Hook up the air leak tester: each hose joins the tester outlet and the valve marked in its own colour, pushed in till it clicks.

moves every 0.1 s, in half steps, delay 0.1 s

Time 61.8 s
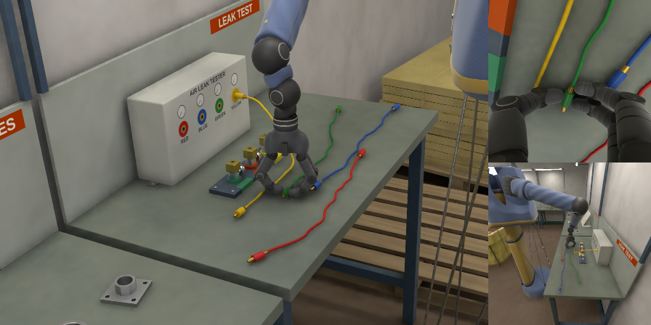C526 R513712633499600494599500484014t500478659i515517660m485514660e544565722

Rm500498500
Rt500506498i500496499m500497498
Rt500511495i500493497m500494496
Rt500515493i500490495m500491494
Ri500490495
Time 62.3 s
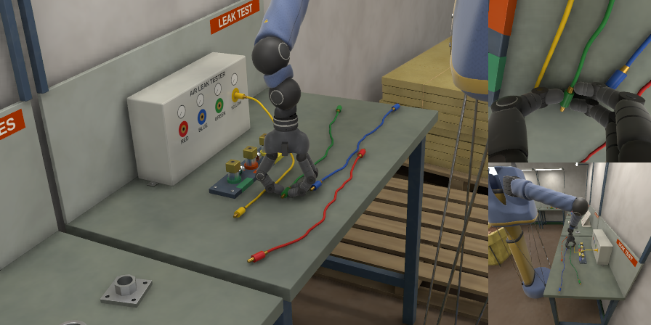C526 R513712633499600494599500484011t500480658i515516659m485511660e544565722

Rm500490495
Rt500511494i500492496m500492495
Rt500504497i500498498m500500498
Rt500497500i500506500m500509500
Rt500494500i500508501m500510500
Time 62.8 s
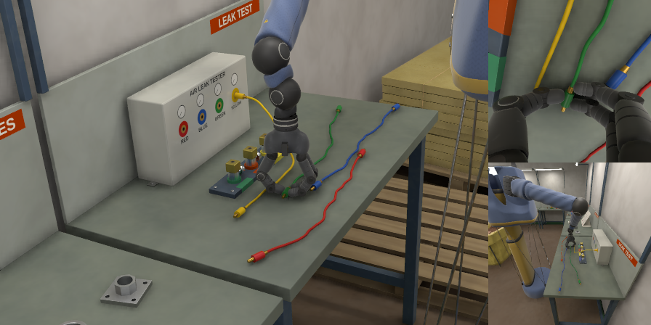C526 R513712633499600494599500484009t500481658i515515659m485511659e544565722

Rt500494501i500508501m500511501
Ri500505501m500507501
Rt500499500m500503500
Ri500503501
Ri500502501
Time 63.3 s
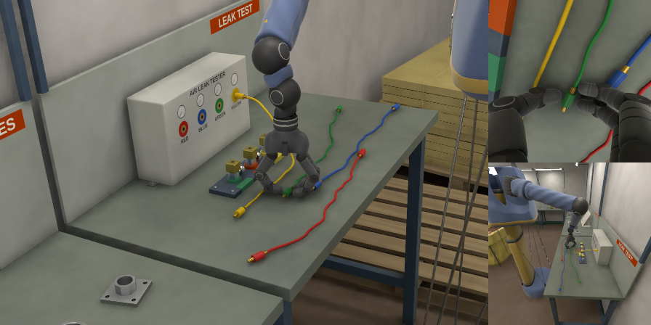C526 R513712633499600494599500484025t500475659i515523659m485523660e544565722

hold
R502496498
R502494498e500494502
R500492498e500494502
R500494500i500499500e503496504
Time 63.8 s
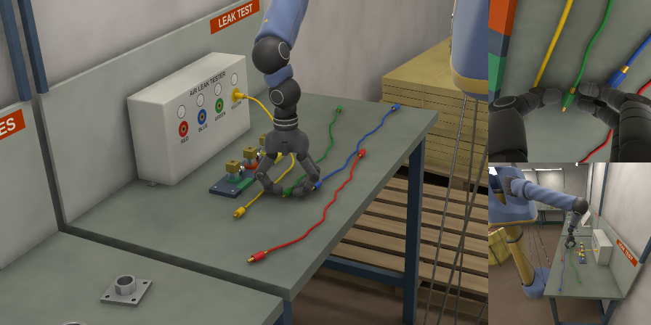C526 R513711633499600494599500484026t500475658i515524660m485523660e544564722

R502498502t500505500i500495500m500496500
R502502500
Ri500495500m500496501
R502500498t500503500i500495499m500496500
Ri500495500m500495500
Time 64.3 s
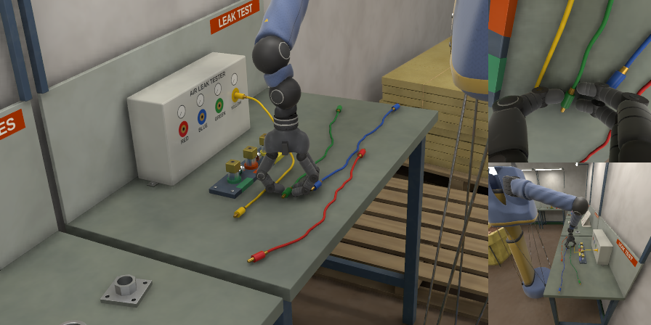C526 R513711633499600494599500484017t500480658i515520660m485520660e544564722

Rt500498500i500495500m500495500
Ri500495500m500495500
Ri500495500m500495500
Ri500495500m500495500
Ri500495500m500495500
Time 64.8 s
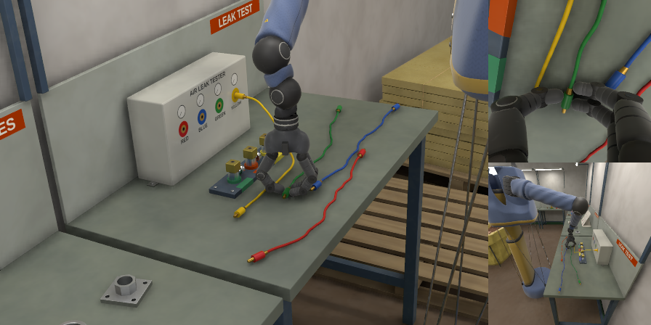C526 R513712633499600494599500484013t500478659i515514660m485513660e544564722

Ri500495500m500501500
Ri500494500m500501500
hold
Rt500503499i500499499m500499499
R500500498t500508497i500496497m500495497
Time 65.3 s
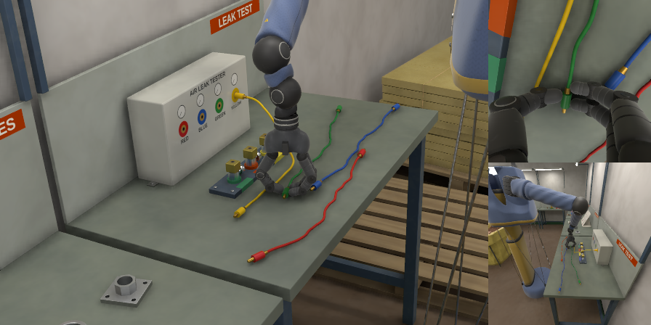C526 R513711633499600494599500484011t500477659i515510661m485512660e544564722

R500498498t500513495i500492495m500491496
R502496498t500515493i500489494m500489495
hold
R502496498t500514493i500488494m500489494
R502492498
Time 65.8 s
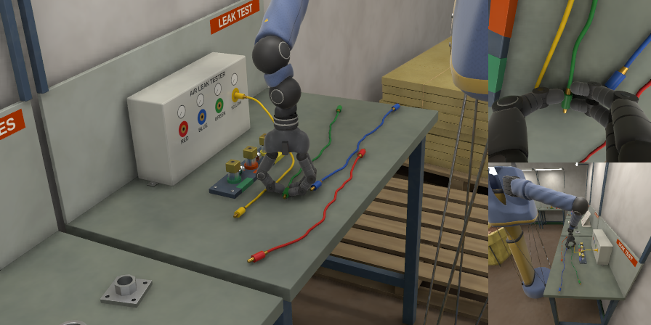C526 R513711633499600494599500484007t500480659i515510660m485511660e544564722

R502484498
R502466500m500488494
R500444502500502500500
R497424507500512500500e512450524
R496408513500526500500e517440528
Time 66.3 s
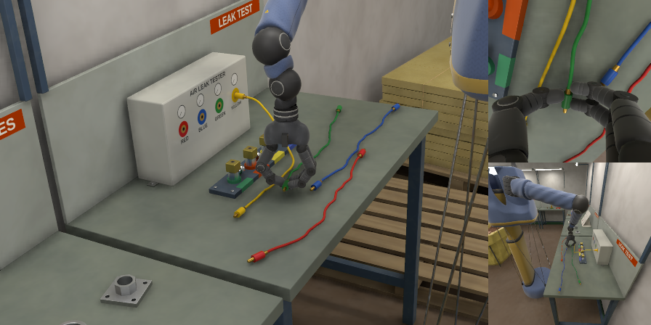C526 R513704634498600494599501484007t500480659i515510661m485511660e545560725

R491400520500540500500
R488402524500552500500
R487404529500558498500
R484404527500558498500e526444524
R483408531502560500500e527442526
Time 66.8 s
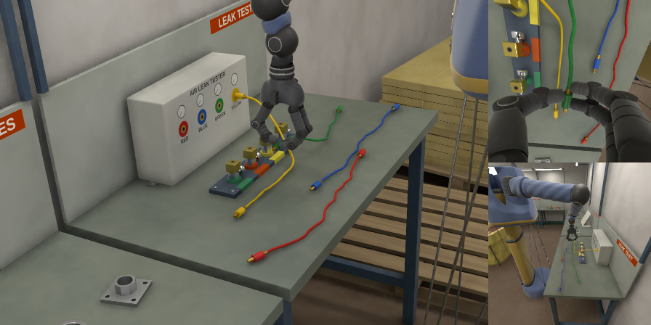C526 R510679640495600494585501447007t500480659i515510661m485511660e552545733

R482416538502560500500e531448525
R478436550500560500500
R475460567500560498500
R471476582502560498500
R469486591502560500500
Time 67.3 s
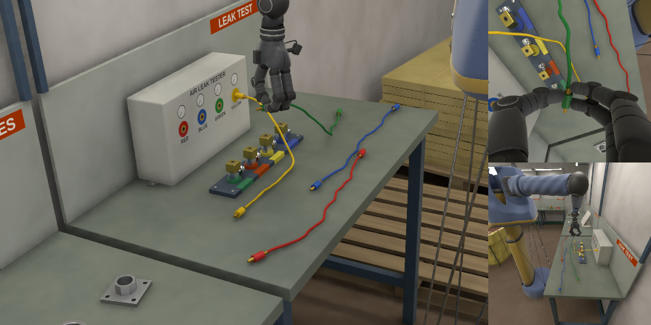C526 R505660653493600497543500410007t500480659i515510661m485511660e562533740

R469490592502558502500
R471490592502558502500e542494523
R471492590502558500500e535494516
R468494587502556500500e527498514
R470508572502546502500e518512509
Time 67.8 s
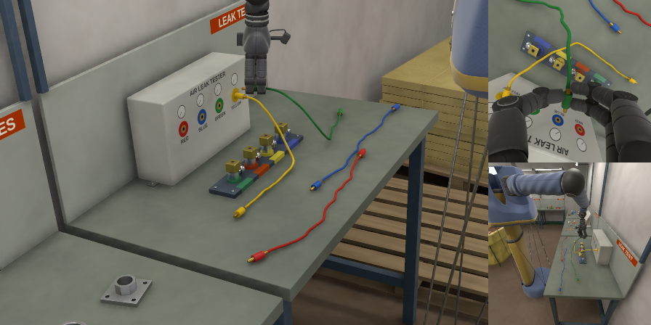C526 R496658679493600501488500401007t500480659i515510661m485511660e573531747

R471524556502532502500e507516505
R474546537502518500500e493528497
R473556523e485530492
R476564512
R477564510
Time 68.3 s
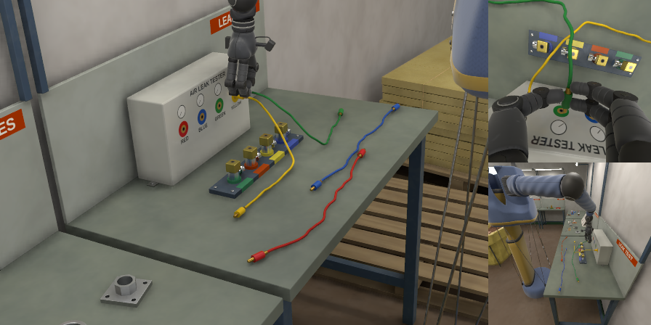C526 R488667694494600503462501407007t500480659i515510661m485511660e573536747

R483548509
R491534506
R496516501
R500504498500500502500
hold
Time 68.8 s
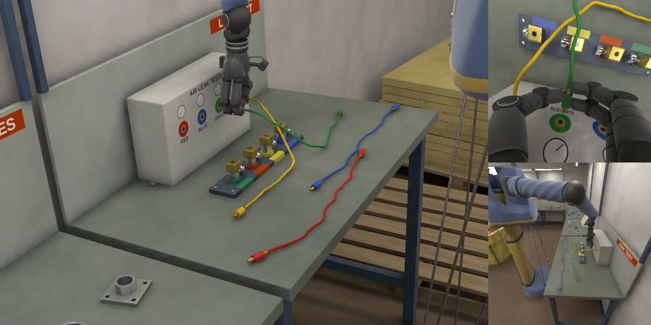C526 R484679697494600504462501407007t500480659i515510661m485511660e570543744

hold
R492496503500502500500
R483494509500506500500
R482492511500508500500
R482492511500508500500e489498494
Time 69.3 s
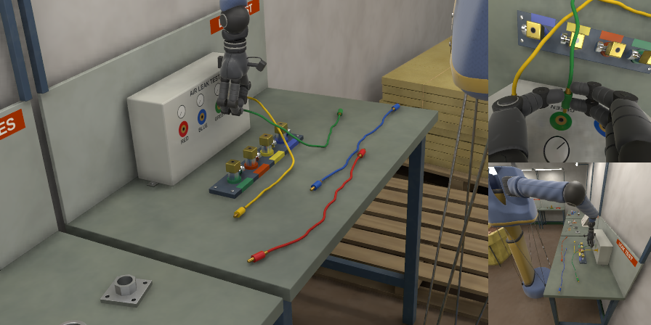C526 R482679698494600504460501408007t500480659i515510661m485511660e569544744

R483496509e489498494
R485500507
R489500506
R492496503
R494496501
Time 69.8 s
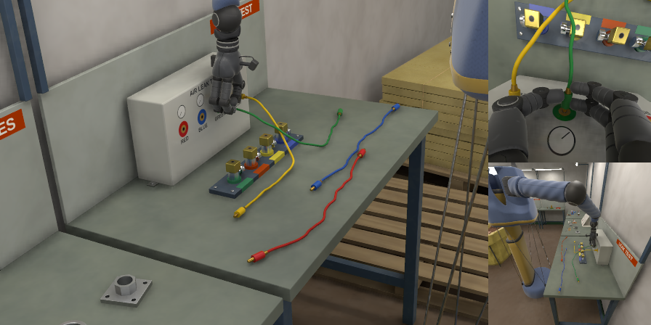C526 R477679701494600504457501410007t500480659i515510661m485511660e567543743

hold
hold
hold
R490496502
R483496507
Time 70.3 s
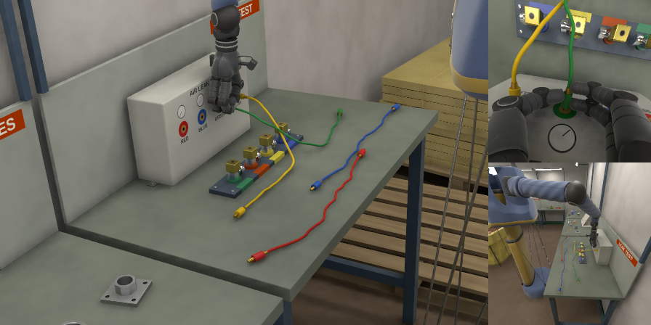C526 R477679701494600504457501410007t500480659i515510661m485511660e566543743

R477496510
R473496511
R477496510
hold
R492496501
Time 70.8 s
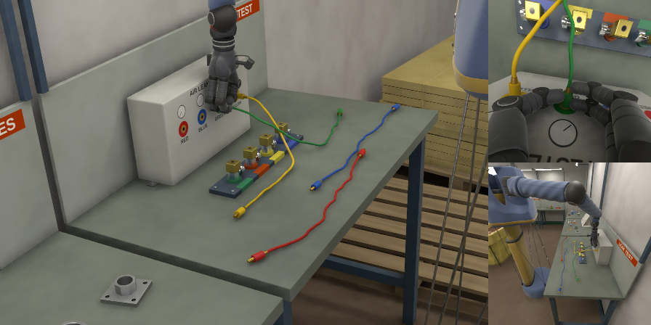C526 R475679702494600504457501410007t500480659i515510661m485511660e565544742

R505496495
R505498493
hold
R503496493
hold
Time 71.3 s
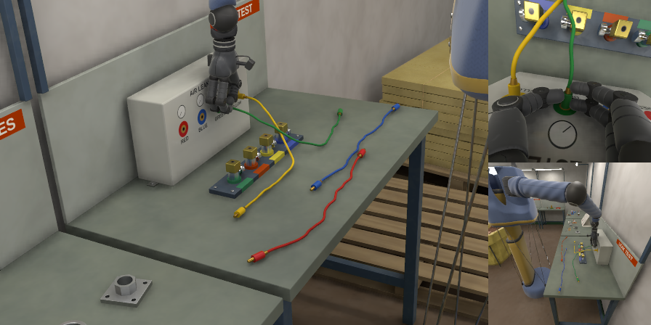C526 R475679702494600504457501410007t500480659i515510661m485510660e566544742

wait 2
R501496496t500513493i500489494m500490494
R499496496t500507496i500498496m500498497
Rt500499499i500509499m500508499
Rt500495500i500513499m500510499
Ri500512500m500512500
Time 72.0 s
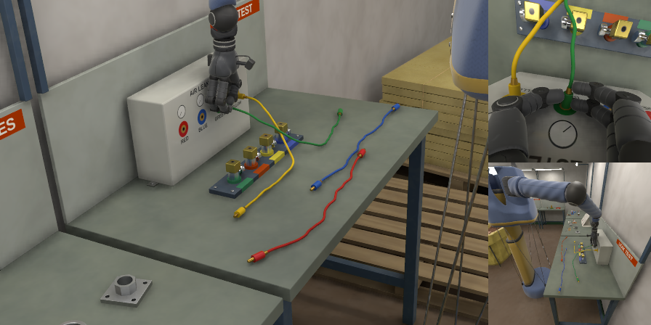C526 R475679702494600504457501410012t500480658i515514660m485514659e566544742

R501494496t500495500i500507500m500508500
R503486495t500498500m500504501
R506476497e505486503
R510456498500502500500t500501500e512474508
R517438503500506500500m500499500
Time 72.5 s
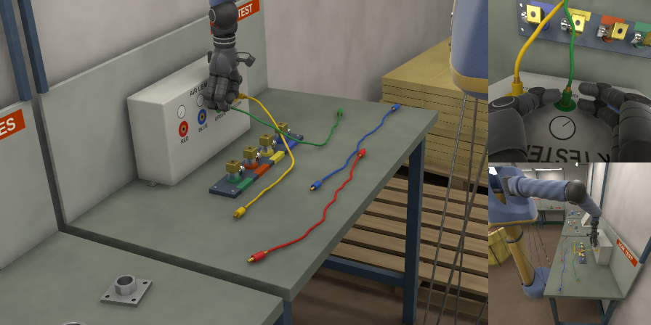C526 R476675702494600504457501410026t500475659i515523660m485524660e566542743

R531422513500512500500
R542414523500518500500
R558420533500522500500
R569434539502524500500e575470534
R581458549502526500500e585480534
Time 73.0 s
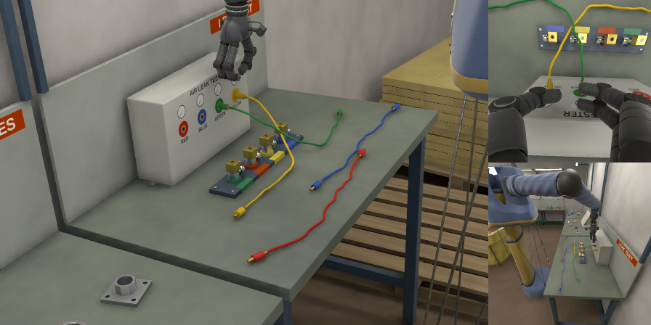C526 R487656708493600505444500417025t500476658i515523660m485523660e580533750

R588478554500526500500e595494535
R595494559500526498500
R598496562500526498500
R599500560500526500500
R598496561502526500500
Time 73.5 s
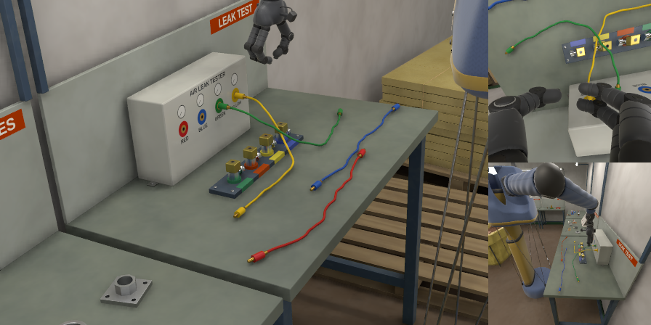C526 R509652722494600506427500431025t500476658i515523660m485523660e606531759

R599496560502524500500
R597498559502524500500
R597498559500526500500
R595502557500526500500
R586516550502526500500
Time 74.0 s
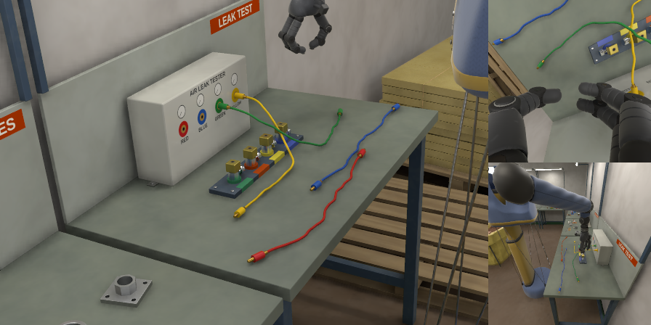C526 R538652741495600508412499453025t500476658i515523660m485523660e637533762

R570532541502526500500
R550554530502524500500
R534574521502524500500e508512501
R527584516502526500500e494512501
R525584514502526500500e490516502
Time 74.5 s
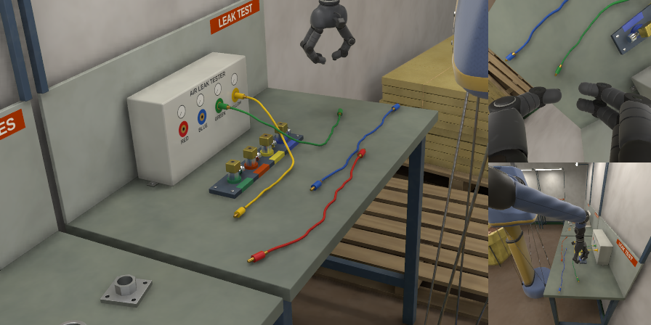C526 R553667751497599510403500475025t500476658i515523660m485523660e652536761

R528586511502524502500e488518500
R526584512502524502500e484518501
R526582512500524502500
R524572510500522502500
R519554507502516502500
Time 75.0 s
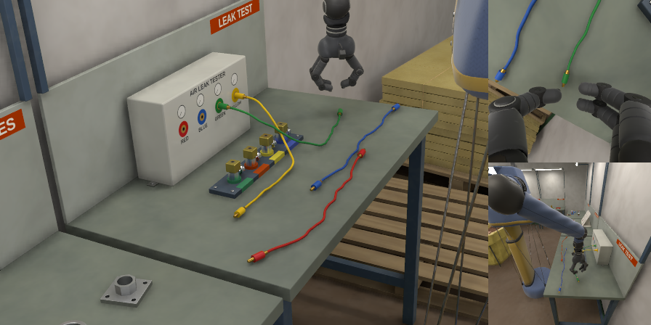C526 R560691755500599511400500499025t500476658i515523660m485523660e647541762

R513534504502510502500
R506514501
R502502498500502500500
hold
hold
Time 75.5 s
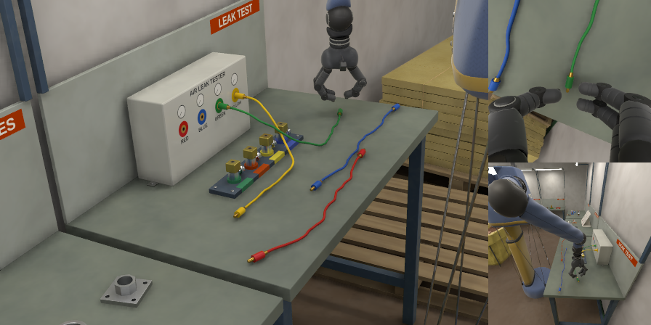C526 R562698756501599511400500506025t500476658i515523660m485523660e645544762

R501510496
R503526493500498502500
R503540491
R502548489500498500500e465516500
R500542490
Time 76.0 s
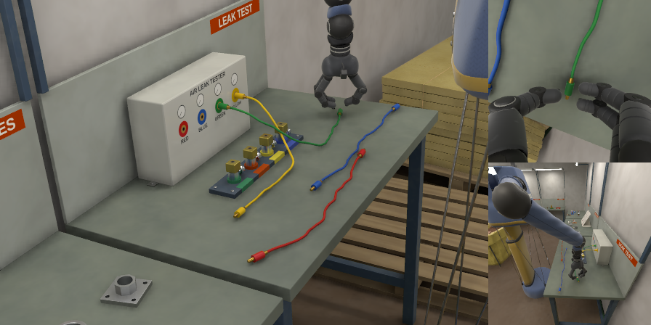C526 R562705755500599511400500505025t500476658i515523660m485523660e642546761

R499530494t500504500i500496500m500496500
R503518495m500495500
R503508495t500504500i500495500m500495500
Rt500503500i500496501m500495500
R504500497t500503500i500496501m500495500
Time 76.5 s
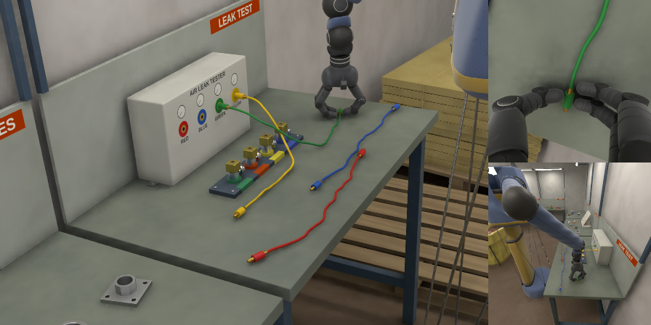C526 R561712755500599511400500504016t500480658i515519659m485518660e637549761

Rt500503500i500496501m500495500
Rt500504500i500496501m500495500
Rt500498500i500496501m500500499
R504498497t500500499i500501500m500499499
Rt500505497i500497499m500495497
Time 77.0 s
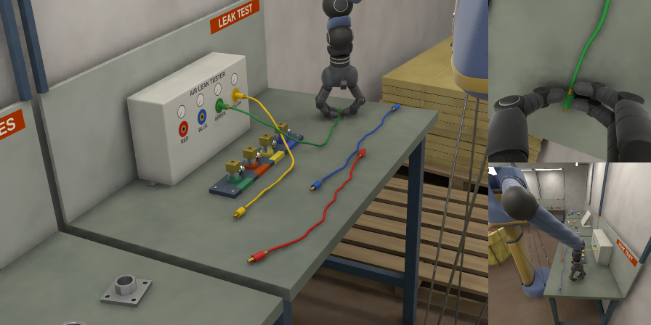C526 R561712755500599511400499504011t500481659i515515660m485515660e637549761

Rt500511495i500494497m500491496
Rt500513493i500491496m500489495
hold
Rm500489495
R501492496
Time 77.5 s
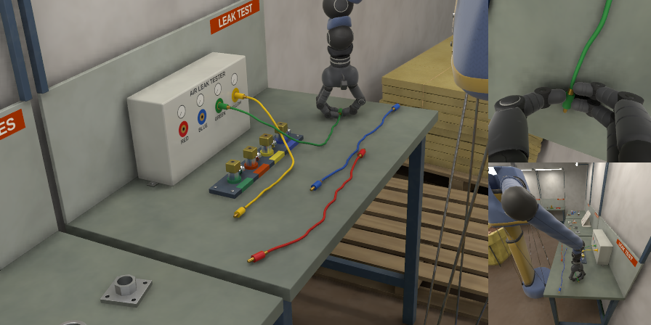C526 R562712755500599511400500504008t500483658i515514659m485513660e637549761

R499482496
R495458493492500501500t500512493i500491496
R491434485482500503500
R484412480472500505500
R480396475463502506500
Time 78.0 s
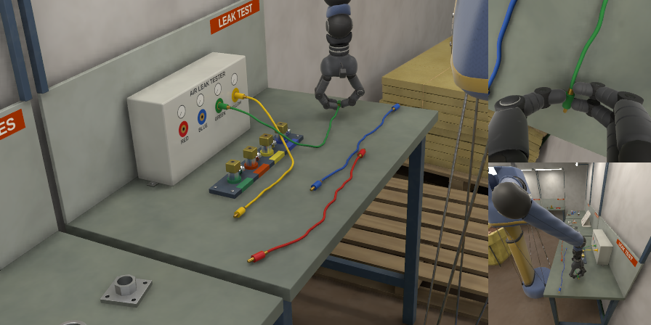C526 R560704753499600505400499504008t500483658i515514659m485513660e643546762

R475386472459508507500e548472498
R475384472461514507500e544474497
R473384470465522508500e546478496
R472390464467528508500
R466410453467530510500
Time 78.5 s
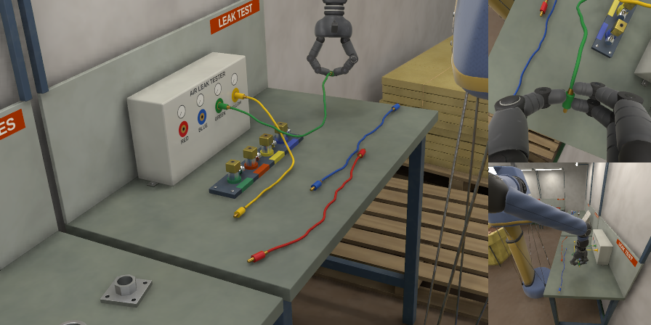C526 R553672744489595471402494518007t500484658i515514659m485513660e658539761

R457434438468532514500
R444462422470534515500
R436482409470534517500
R431492402471532519500
R432494400471532523500
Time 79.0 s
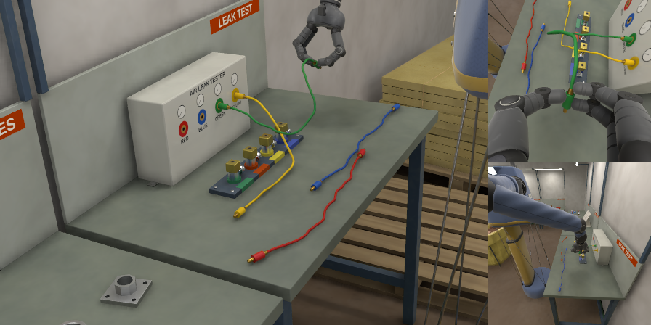C526 R539660725466582453413491548007t500484658i515514659m485513660e666538759

R433496402474532525500
R434496400476534526500
R434494400478534528500e474518504
R434496398479534530500e454524506
R432496400481534530500
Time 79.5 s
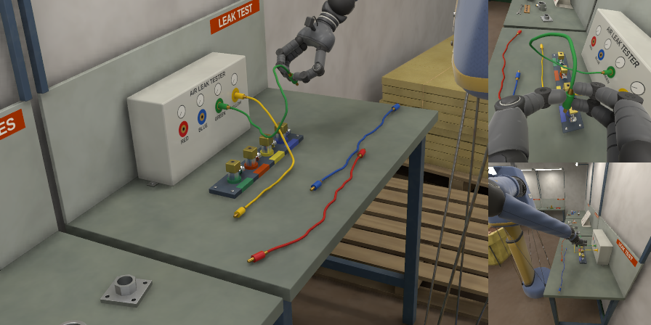C526 R519659699437561452433487573007t500484658i515514659m485513660e662542760

R432498398483534531500
R434498396485534533500
R434498396487534533500e389590492
R439498403489530532500e381602482
R444498412493528530500e387612470
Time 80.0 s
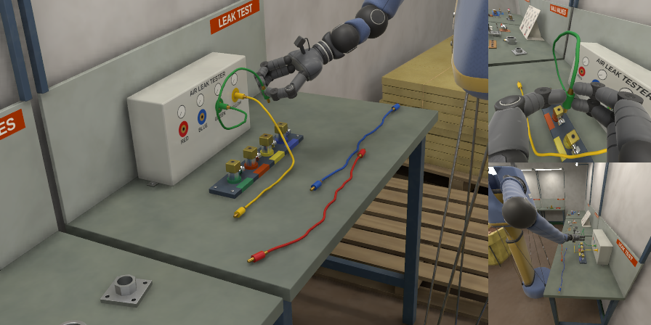C526 R499657673412534467460484590007t500484658i515514659m485513660e639557760

R447506418494526527500e393624457
R450516423496524525500e399632444
R456534430498522523500e410632434
R465560451499516516500e430612437
R472576466500510510500e448590444
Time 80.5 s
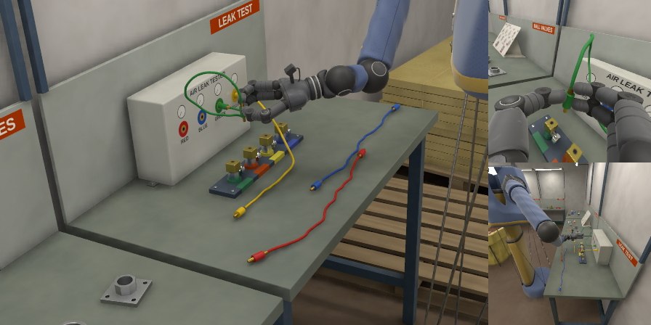C526 R485662654402513485483481597007t500484658i515514659m485513660e612588749

R473576474e460568454
R474560478e468546465
R477538482
R482516487
hold
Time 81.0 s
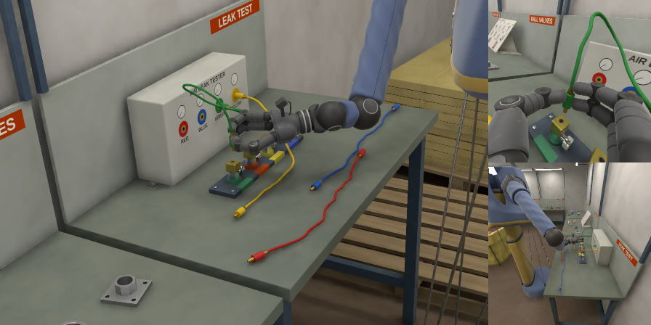C526 R478678649401510488486481597007t500484658i515514659m485513660e601604737

hold
hold
R502498498
hold
hold
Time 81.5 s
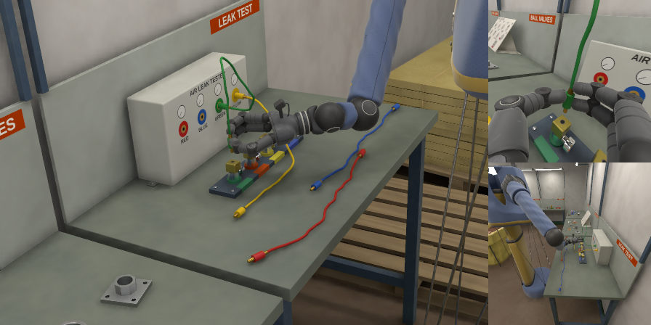C526 R477679649401510488486481597007t500484658i515514659m485513660e600605736

R502498498
hold
hold
R502498498
hold
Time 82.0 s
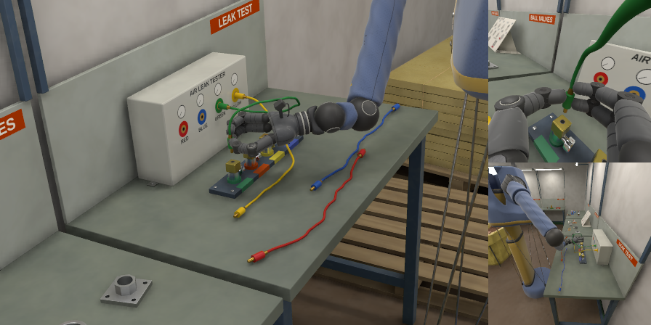C526 R477679649401510488486481597007t500484658i515514659m485513660e600605736

R502504498498500500500
R504512499
R504520499
R504522499498500502500
R502520498
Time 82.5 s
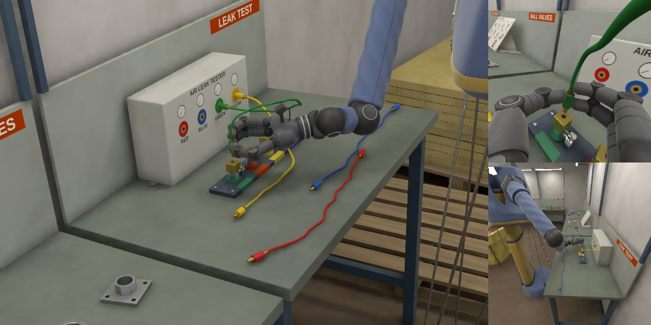C526 R478682649401510488486482597007t500484658i515514659m485513660e600607736

R497516496e491508493
R498514498e489504496
R500510498
R504508497
hold
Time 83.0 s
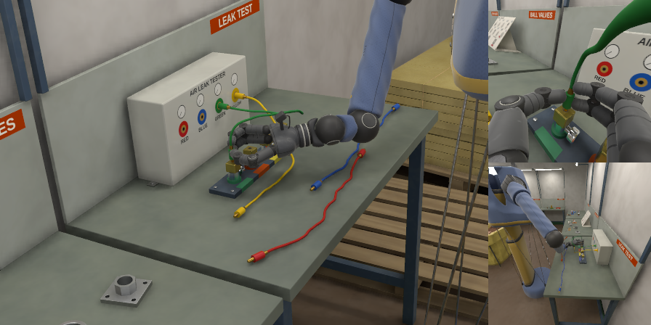C526 R477687649401509488486482598007t500484658i515514659m485513660e599610733

hold
hold
R502508498
R502518498
R504524497
R504526497
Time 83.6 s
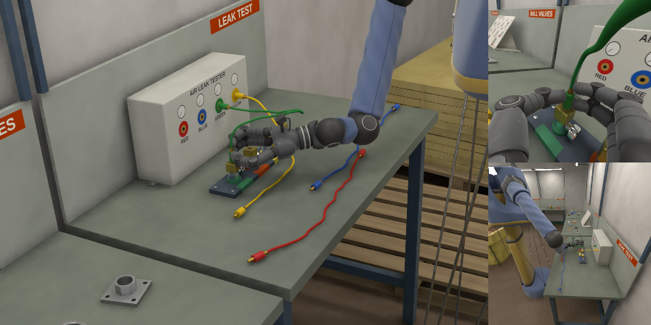C526 R477689649401509488487482598007t500484658i515514659m485513660e599611733

R504524497
R502520498
R502506498
R502492498e499490506
R502490498
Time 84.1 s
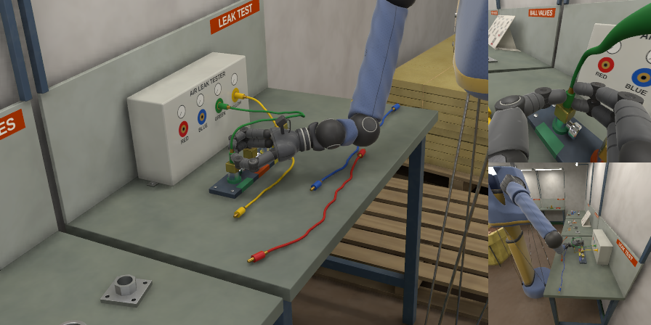C526 R477689649401509488487483598007t500484658i515515659m485514660e599612732

hold
hold
hold
hold
hold
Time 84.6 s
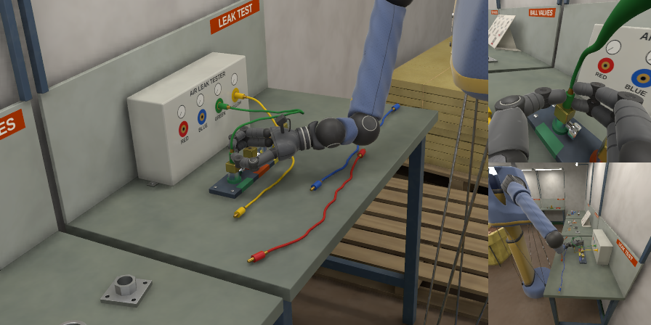C526 R478689649401509488486483598007t500484658i515514659m485513661e599611733

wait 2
R502496498t500511494
R502500498t500505497i500497498m500496497
Rt500496500i500505500m500505499
Rt500492501i500508501m500509500
R502498498t500492501i500509501m500510500
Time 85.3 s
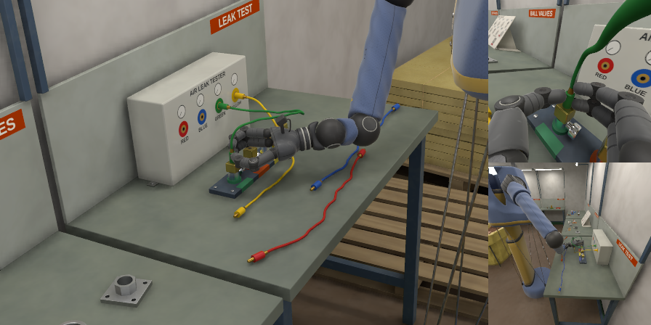C526 R478689649401509488487483598009t500483658i515515659m485515660e599611732

R504496497t500494501i500506501m500507500
R512494498t500498500i500502500m500502500
R522492500
R540488499
R558484496e531490517
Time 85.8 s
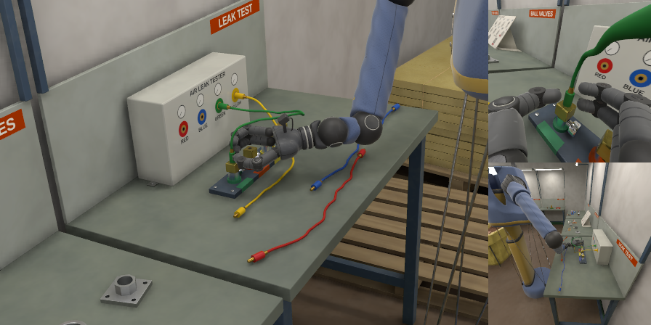C526 R480688650401509488486482598025t500475658i515523660m485523660e601611733

R575484487e535494514
R587484477e540502509
R593482464e543512503
R591480450
R583476439500498500500e560528494
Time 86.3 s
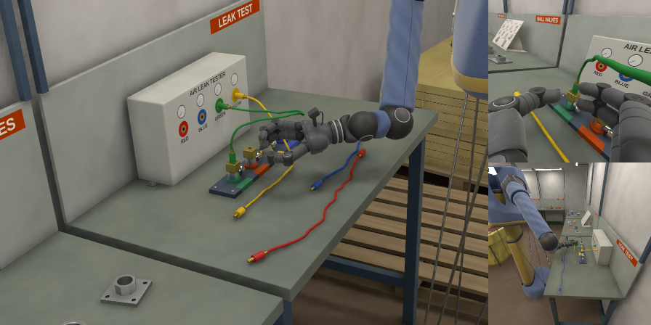C526 R500684645401510488486482597025t500475658i515523660m485523660e611611736

R570472433500496498500e554524495
R546470437500490490500e524492510
R519470442503480481500e499454531
R492476455504474475500e504428548
R478480465505470469500e517416554
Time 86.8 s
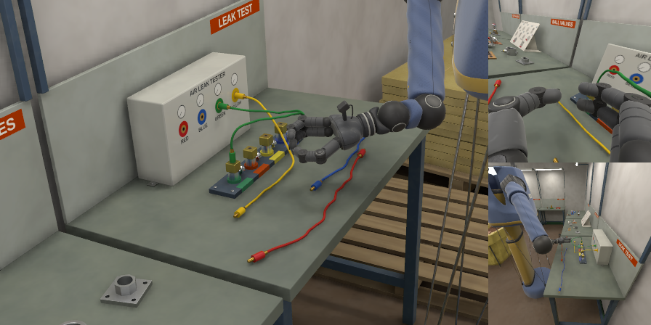C526 R516678629403518481478483596025t500475658i515523660m485523660e619612737

R475480472507468468500e521416551
R476480476509470470500e513424542
R474480476511470472500e500432535
R473480474511470472500e478436528
R471482474513470471500e449434523
